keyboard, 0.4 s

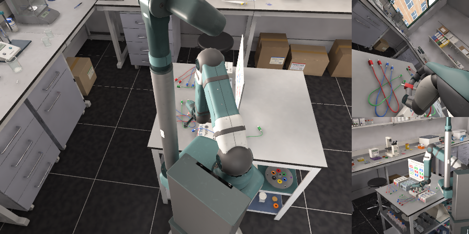R 37 1056 929, 2 94 34, -33 -31 89, 1, tips 19 35 106, 19 57 109, 7 45 63. Base. Camera 1173, -4 76 65, 100 5 0

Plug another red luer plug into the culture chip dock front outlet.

> d44 r1 w21 i4 q6 l14 x1
